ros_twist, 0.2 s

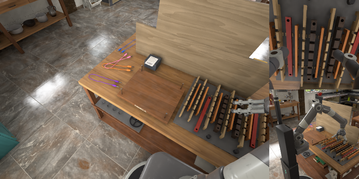R 572 -241 220, 0 3 -100, 3 100 3, 91, tips 0 -64 176, 30 123 158, 0 50 178, -30 123 158. Base. Camera 5 192 872, 52 29 -81, 48 -88 0

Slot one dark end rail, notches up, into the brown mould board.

twist: {linear: {x: 0.072, y: -0.007, z: -0.050}, angular: {x: 0.02, y: 0.00, z: -0.04}}
gripper: {position: 0.072}
thumb: {thumb_x: 0.000, thumb_y: 0.028, thumb_z: 0.000}
index: {index_x: 0.000, index_y: 0.000, index_z: 0.000}
middle: {middle_x: 0.000, middle_y: -0.036, middle_z: 0.000}
ring: {ring_x: 0.000, ring_y: 0.000, ring_z: 0.000}
cmd_vel: {linear: {x: 0.000, y: 0.000}, angular: {z: 0.00}}
